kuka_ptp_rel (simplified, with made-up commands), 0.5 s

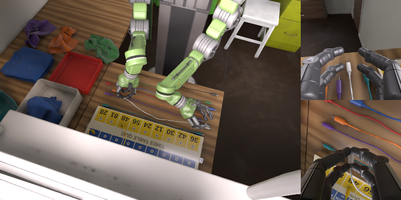R joints -16 -20 55 83 105 146 15, 462 -157 84, 16 -23 -96, -40 87 -28, 0, tips 18 -6 147, 18 6 147, -18 9 147, -18 -9 148. L joints -23 -16 58 48 72 130 -40, 481 260 74, 13 87 -47, 99 -15 0, 26, tips 18 21 147, 18 -21 147, -18 -21 147, -18 21 146. Torso joints 662. Base. Camera 911 99 942, -46 -13 -88, -30 95 2

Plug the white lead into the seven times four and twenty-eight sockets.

R: PTP_REL {A1 -0.05, A2 0.03, A3 0.03, A4 -0.06, A5 -0.05, A6 0.06, A7 -0.01}
L: PTP_REL {A1 0.34, A2 2.37, A3 -2.63, A4 -1.82, A5 0.17, A6 0.32, A7 2.67}
L: GRIP(15.1)
L: SET_thumb({thumb_x 0.0, thumb_y -6.1, thumb_z 0.0})
L: SET_index({index_x 0.0, index_y 5.3, index_z -0.1})
L: SET_middle({middle_x 0.0, middle_y 5.3, middle_z -0.1})
L: SET_ring({ring_x 0.0, ring_y -5.1, ring_z 0.0})
